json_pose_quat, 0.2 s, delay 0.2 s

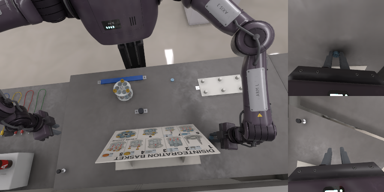R 420 -385 158, 0 0 -100, -94 -35 0, 25. L 551 343 15, -9 -33 -94, 97 -26 0, 20. Base. Camera 602 51 790, -40 -2 -92, 14 99 -9
{"right": {"position": [0.420, -0.385, 0.158], "rotation": [0.001, 0.823, -0.569, 0.001], "gripper": 0.025}, "left": {"position": [0.551, 0.343, 0.015], "rotation": [0.105, 0.781, 0.599, -0.139], "gripper": 0.020}, "base": [0.000, 0.000, 0.000]}

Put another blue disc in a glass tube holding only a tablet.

{"left": {"position": [0.551, 0.345, 0.020], "rotation": [0.104, 0.781, 0.599, -0.139], "gripper": 0.033}}
